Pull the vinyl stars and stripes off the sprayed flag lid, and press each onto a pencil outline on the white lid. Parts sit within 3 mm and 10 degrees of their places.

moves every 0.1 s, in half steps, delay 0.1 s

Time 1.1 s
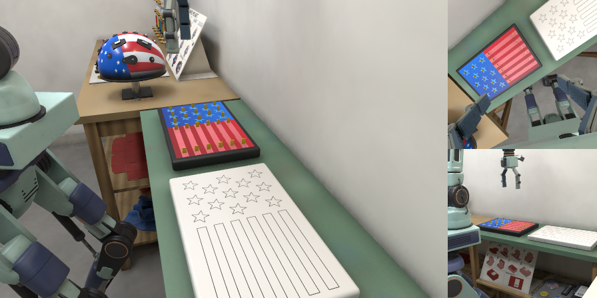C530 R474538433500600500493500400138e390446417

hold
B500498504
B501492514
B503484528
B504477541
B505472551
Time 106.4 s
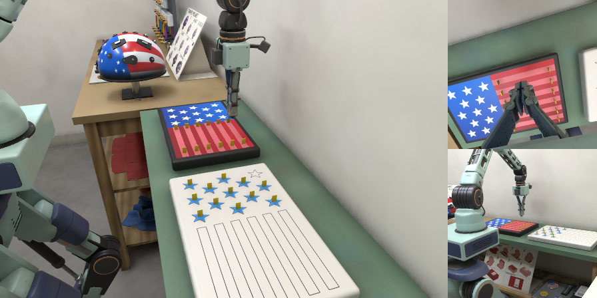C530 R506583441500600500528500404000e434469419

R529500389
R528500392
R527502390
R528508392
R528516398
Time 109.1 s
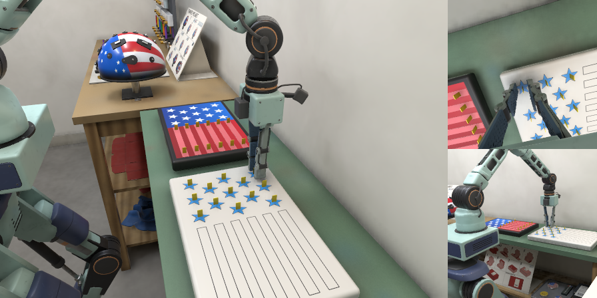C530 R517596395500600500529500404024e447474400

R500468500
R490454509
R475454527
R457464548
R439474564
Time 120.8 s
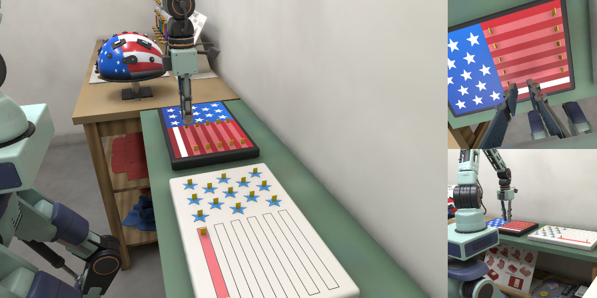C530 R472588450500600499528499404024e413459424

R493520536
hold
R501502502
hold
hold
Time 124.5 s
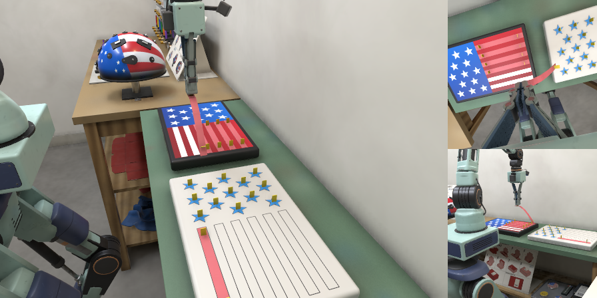C530 R481557419500600501528501404000e404449403

R530492393
R529498389
R529500389e523506493
R530500391
R530500391
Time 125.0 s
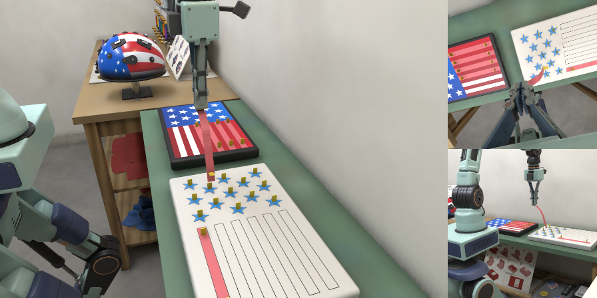C530 R489556390499600501528501404000e410450399

R530500391
R529500389
R529502389
R527502390
R530500391
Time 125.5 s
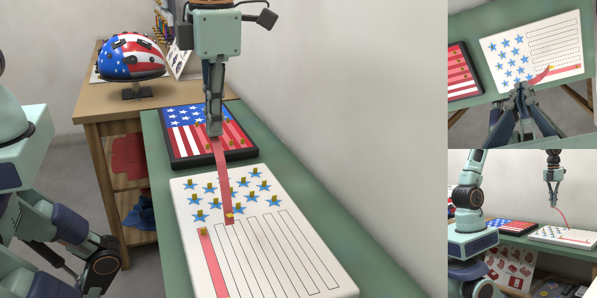C530 R497556357499600501528501404000e422455394

R530500391499498498500
R530502391
R528506392e553536462
R526510399
R519524424
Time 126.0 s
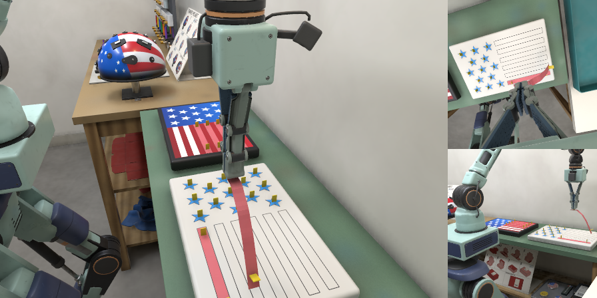C530 R504558329499600501529501404000e437464383

R510538455
R498550501
R488556540
R479562566
R477570577
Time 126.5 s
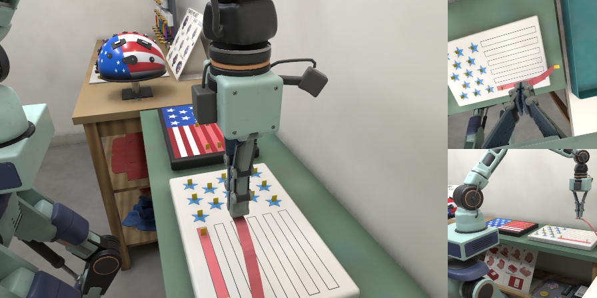C530 R502571333500600500529500404000e439466383

R479574570
R481574559
R486562542
R492546528
R496524514
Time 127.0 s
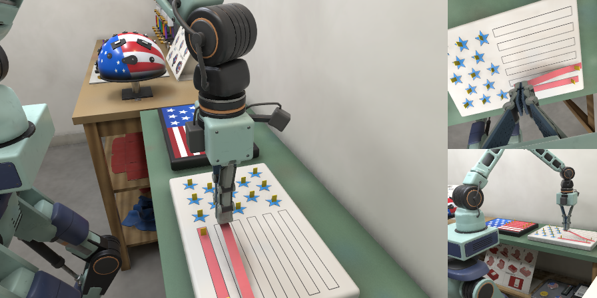C530 R498589348500600500529500404000e440467388

hold
R500500500
hold
R500502500
R497514505e506506511
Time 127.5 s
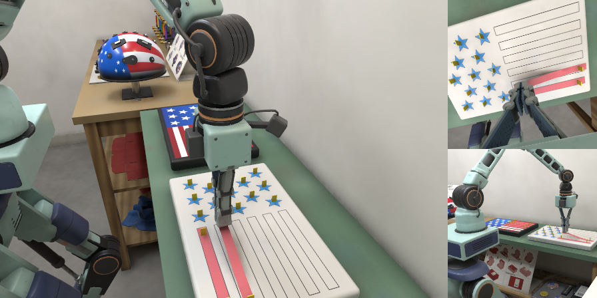C530 R498590348500600500529500404000e441467388

R495526510e510510511
R495528510e508508506
R498520507e507506502
R499514504e506504500
R501510502e504504499
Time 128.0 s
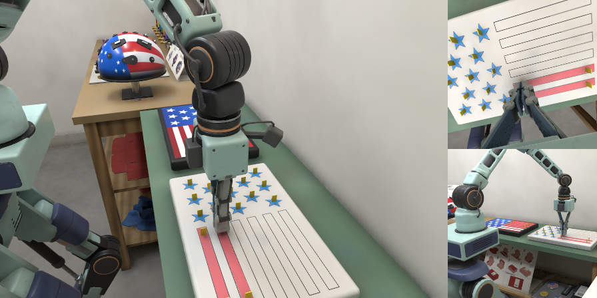C530 R497595350500600500529500404000e443469390

Re502504499
hold
hold
R501510502500500500518
hold
hold
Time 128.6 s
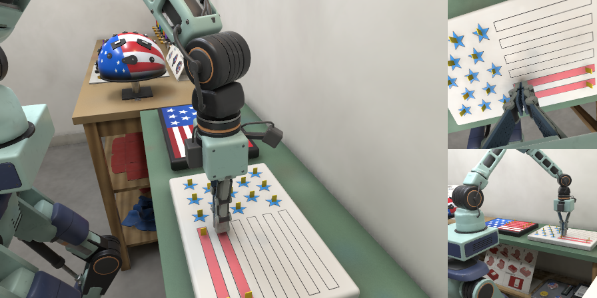C530 R497596350500600500529500404007e443470390

hold
R499496498
R499478498
R499458504
R495450529
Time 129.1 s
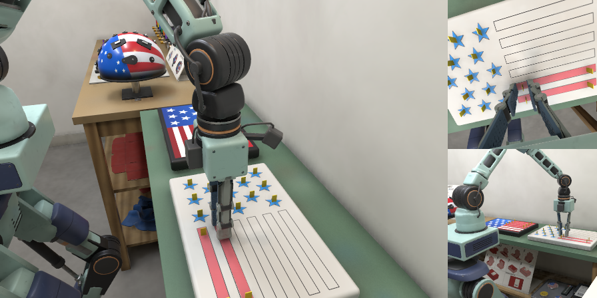C530 R497593350500600500529500404024e441468391

R489456556
R486468585
R483482602
R479492610
R478496614
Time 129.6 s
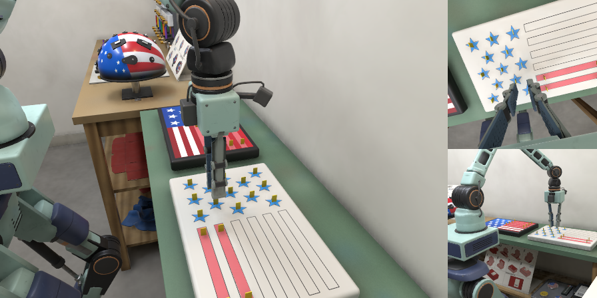C530 R494584370500600500529500404024e429460401

R480498612501502502500
R480500612
R480500614e473494545
R479500610
R480502612
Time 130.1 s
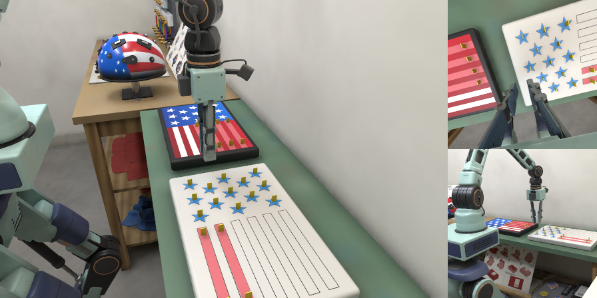C530 R489584401500600499528499404024e421458412

R480502612
R480500612
R480500612
R478504614
R479508610
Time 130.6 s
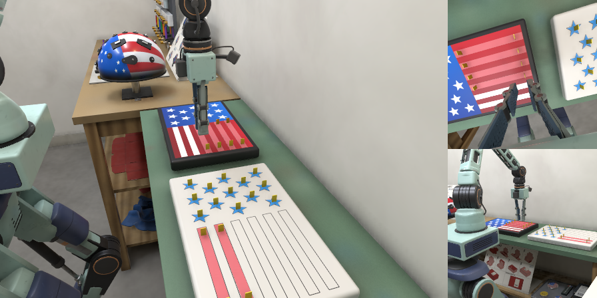C530 R483584434500600499528499404024e416459422

R480514606
R482522594e495524548
R487526569
R491526549
R497514524
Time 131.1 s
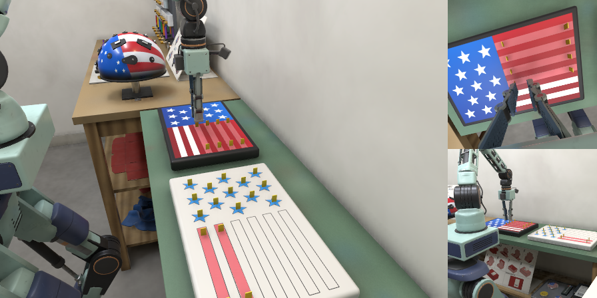C530 R479590456500600499528499404024e415465433

hold
R500500500
hold
R500502500
R500514500
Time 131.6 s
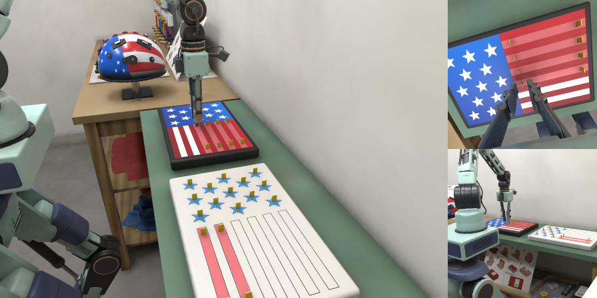C530 R479591457500600500528500404024e415465434

R499526498
R499524498500502500500
R499514498
hold
hold
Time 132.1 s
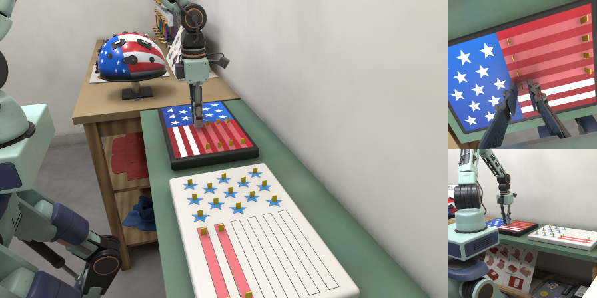C530 R479595457500600500527500404024e417467435

R498500501500500500476
hold
hold
hold
R502500499
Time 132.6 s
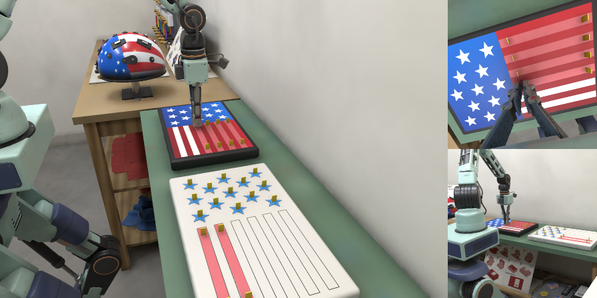C530 R478595457500600500527500404001e417467435

hold
hold
hold
R503484495
R503466491
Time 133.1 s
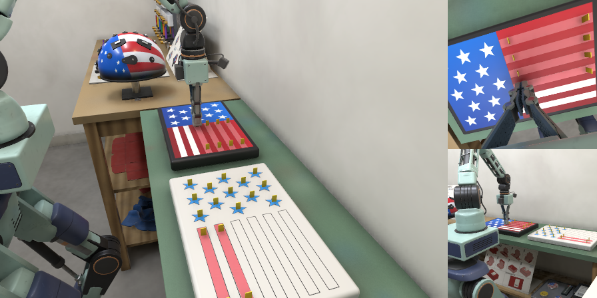C530 R479595457500600500527500404000e416466435

R508454479
R510456467
R512456465
R510452467
R510452467
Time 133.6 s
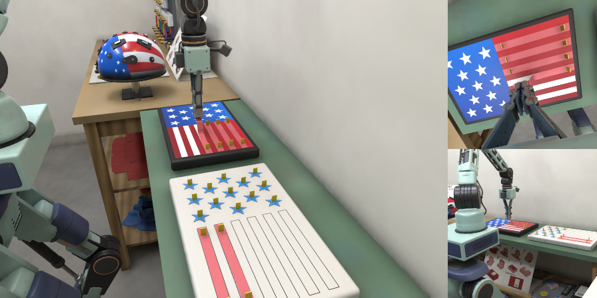C530 R481583450500600500527500404000e413461427

R510452467
R510452467
R510450467
R512444460
R515440451
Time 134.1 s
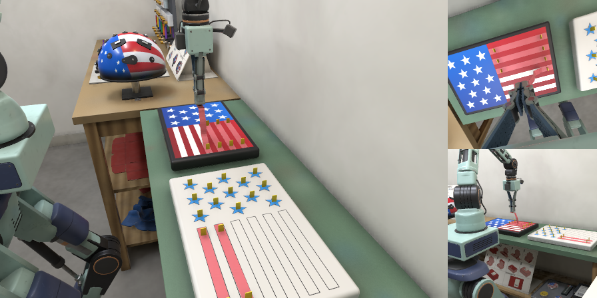C530 R484568440500600500527500404000e410455419

R519442431
R526450412e494488468
R528466398
R528480394
R529492389498498501500
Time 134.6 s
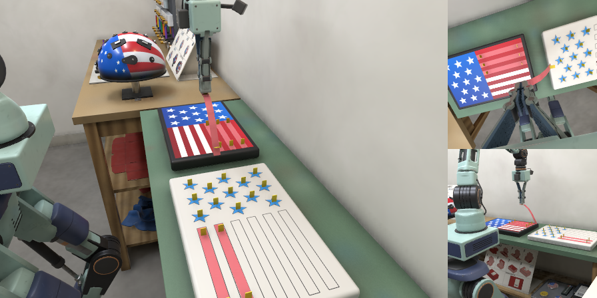C530 R490557416500600501527501404000e409452410

R530498391
R530500391
R530500391
R530500391
R530500391
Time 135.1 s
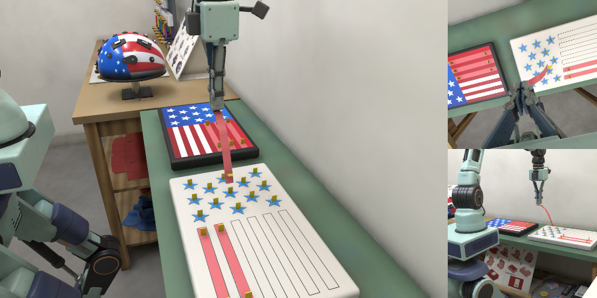C530 R497556389499600500528501404000e418455404

R529500389e544518481
R528502392
R530502391
R530500391
R529500389
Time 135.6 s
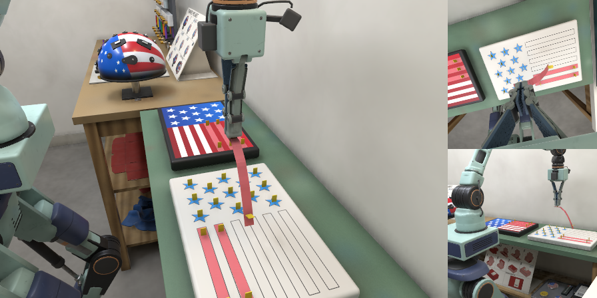C530 R505556356499600500528501404000e431461396

R530502391
R528506394
R527510401
R519524424e536534463
R510538455e527528479
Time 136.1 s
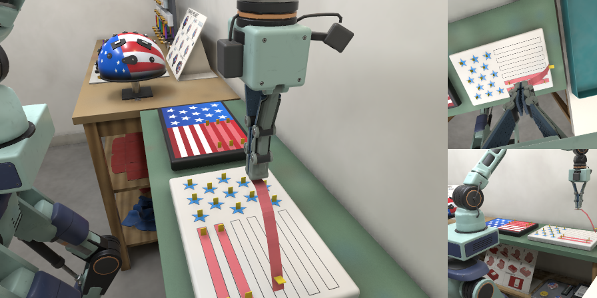C530 R511558331499600500528501404000e444471382

R500550500e508508506
R488556540e495492529
R480562568e489486544
R476570575
R477576571
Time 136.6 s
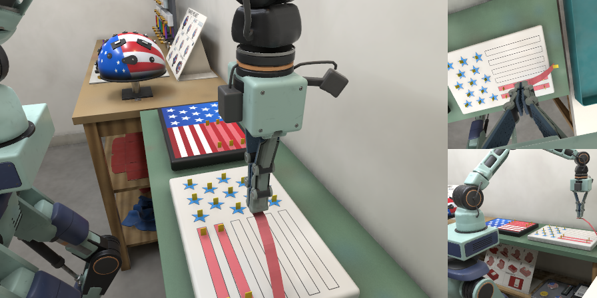C530 R509575340500600500528500404000e444471389

R481572559
R486562542
R492546528
R496526514
hold
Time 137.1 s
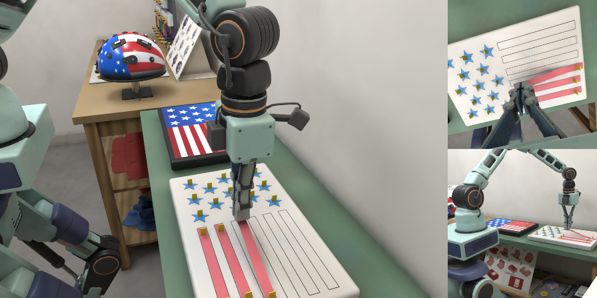C530 R506589350499600500528500404000e445472393

hold
hold
R497514505
R495528510
R496528512
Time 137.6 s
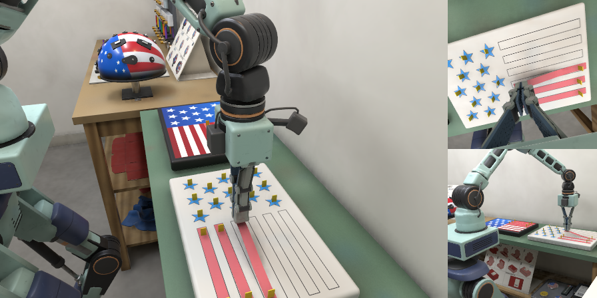C530 R505593351500600500528500404000e446473393

R499518509
R499514503
R498512501
hold
hold
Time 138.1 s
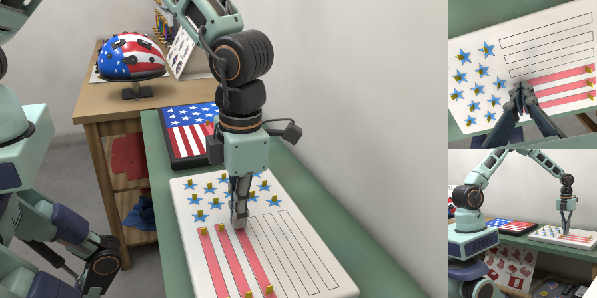C530 R505595352500600500528500404000e447474393

R498508501500500500518
hold
R500506500
hold
hold
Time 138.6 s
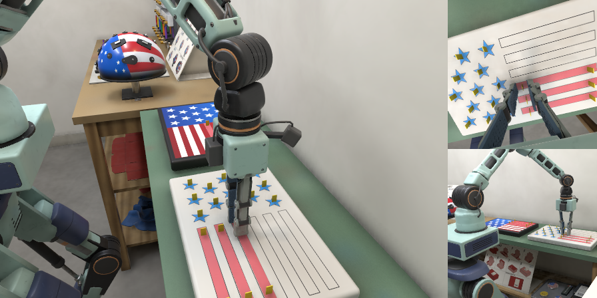C530 R505596352500600500528500404024e447474393

hold
R500488500
R500466500
R499452515e478478516
R493452542e469474529
R488462571e462472540
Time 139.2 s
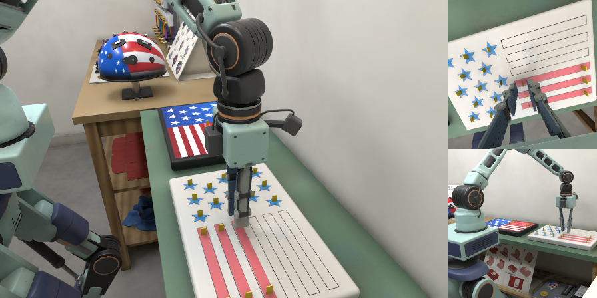C530 R504589354500600500528500404024e442470396

R482476594e459472547
R481486609e459476549
R480494612e463482548
R480498614
R480500612
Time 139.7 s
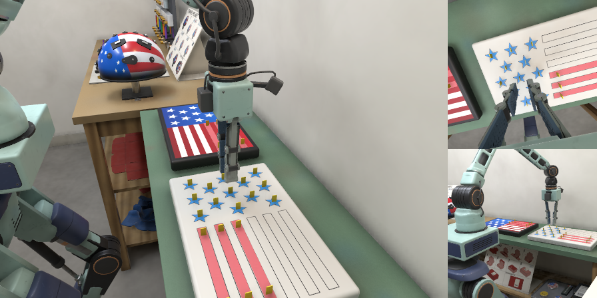C530 R499584384500600499528499404024e432463409

R480500614
R478500612
R480500612
R480502612e474502544
R480500612e474504544
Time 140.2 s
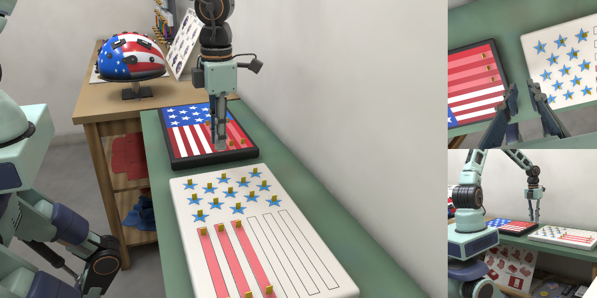C530 R495584412500600499528499404024e423462421

R480500612e476506542
R480502612e478510541
R480506614
R480512607
R482518599
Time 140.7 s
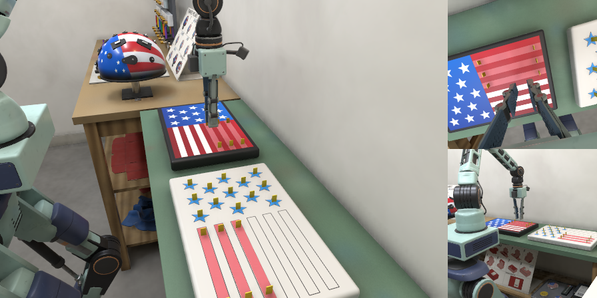C530 R489585445500600499528499404024e418465432

R483524583
R488528561502502499500
R493522536
R499510515
hold
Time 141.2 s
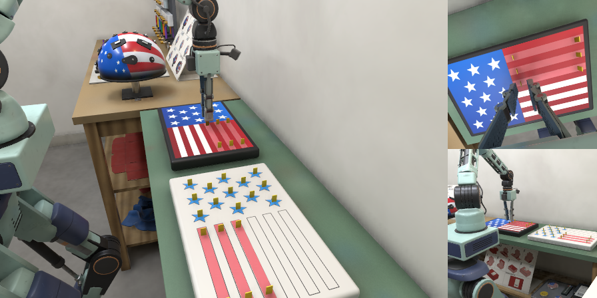C530 R486591460500600499527499404024e417470439

hold
hold
R499514498
R501526497
R502526499
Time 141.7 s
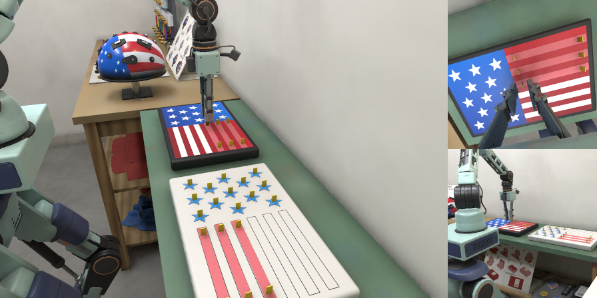C530 R486593459500600500527500404024e419471439

R501514502
hold
hold
R500500500500500500476
hold
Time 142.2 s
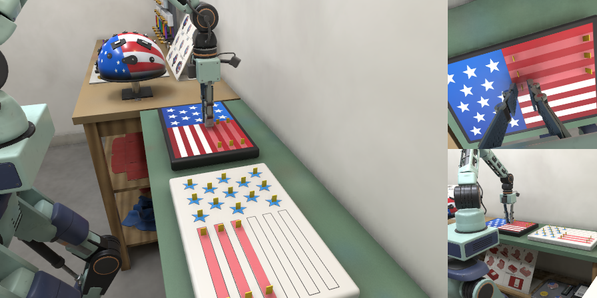C530 R486595459500600500527500404024e419472440

hold
hold
hold
hold
hold
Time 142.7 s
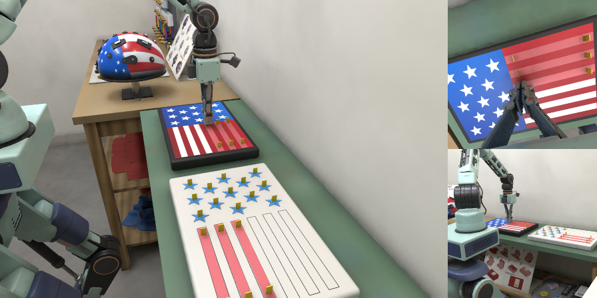C530 R486595459500600500527500404000e419472440

hold
R501484496
R503468491
R507454477e487480485
R510454467
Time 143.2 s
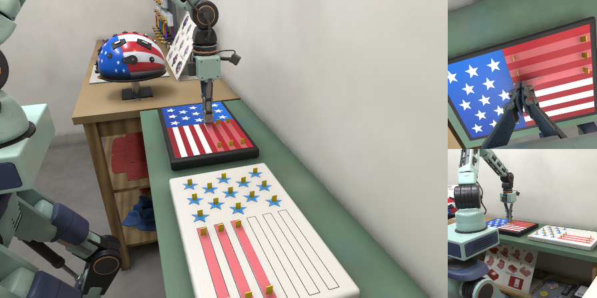C530 R487591458500600500527500404000e418469438

R512454465
R510452465
R510452467
R510452467
R510452467
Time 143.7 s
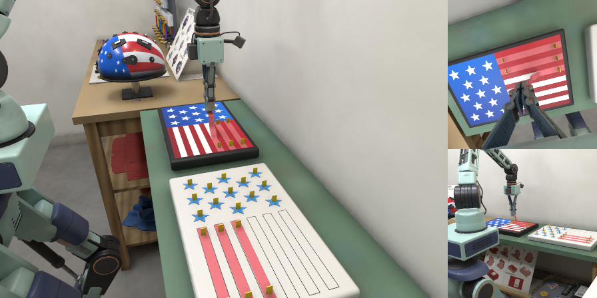C530 R490577448500600500527500404000e415463431

R512448465
R512444458
R515440451500498500500
R519442431
R526450412
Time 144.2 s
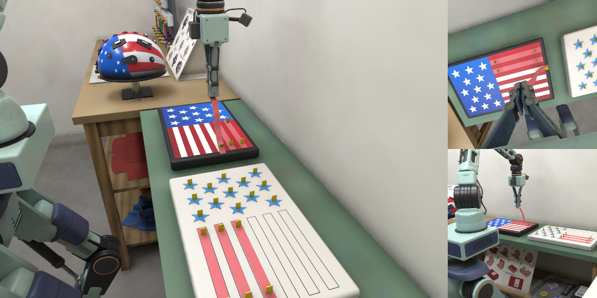C530 R493563437500600500528500404000e413458421

R528466400e510494472
R529480396
R528492394
R530498391
R529500389
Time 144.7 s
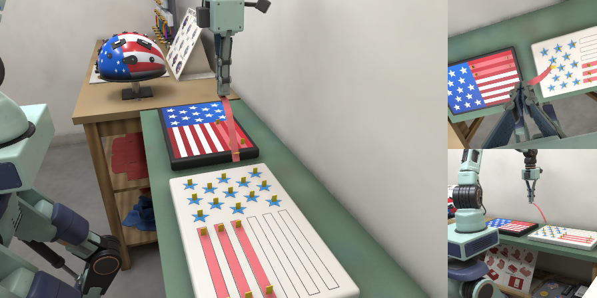C530 R501556406499600500528501404000e419457413

R530500391
R529502389
R530502391e541516476
R530500391e544520473
R528500394e544522467
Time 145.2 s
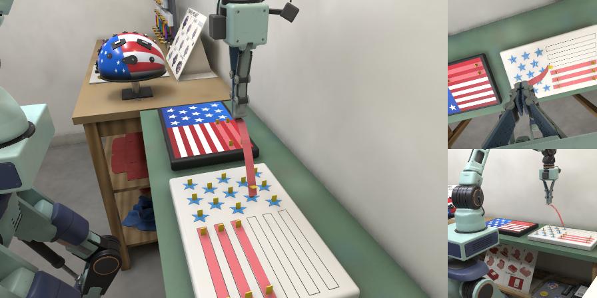C530 R508556379499600500528501404000e430461405

R529500389e546524460
R529500389e546528455
R530502391499498498500e546532449
R530502391e545536445
R528504394
